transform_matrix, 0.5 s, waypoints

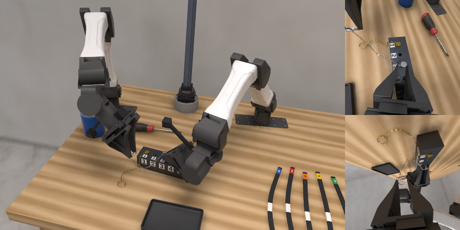R 432 -125 111, 20 72 -67, -97 26 0, 23. L 376 -28 62, -37 -58 -72, -84 54 0, 20. Camera 1084 75 700, -82 -10 -56, -13 99 1
right matrix: -0.170 -0.966 0.196 0.432 -0.646 0.259 0.718 -0.125 -0.744 -0.004 -0.668 0.111; gripper: 0.023
left matrix: -0.392 -0.841 -0.372 0.376 -0.609 0.541 -0.580 -0.028 0.689 -0.001 -0.725 0.062; gripper: 0.020

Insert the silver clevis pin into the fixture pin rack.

right matrix: -0.171 -0.966 0.196 0.432 -0.646 0.259 0.718 -0.125 -0.744 -0.004 -0.668 0.111; gripper: 0.019
left matrix: -0.389 -0.843 -0.372 0.382 -0.609 0.538 -0.583 -0.018 0.691 0.000 -0.723 0.063
